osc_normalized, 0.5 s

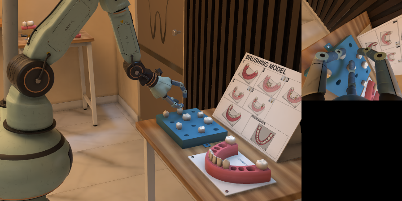R 544 96 96, 77 0 -64, 32 -86 39, 34, tips 0 -25 147, 22 12 146, -21 12 146. Base. Camera -80 -1207 658, 33 87 -36, 93 -36 -2

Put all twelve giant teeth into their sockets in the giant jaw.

[-0.003, -0.003, -0.184, 0.000, 0.000, 0.000, 0.52, 0.000, 0.000, 0.000, 0.000, 0.000, 0.000, 0.000, 0.000, 0.000, 0.000, 0.000, 0.000]
